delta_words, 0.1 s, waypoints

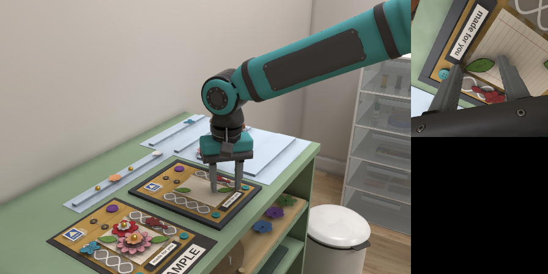R 38 477 769, 0 100 0, -98 0 -19, 46. Camera 494, -1 42 91, 100 2 0

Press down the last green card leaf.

R up 3 tipaway 0
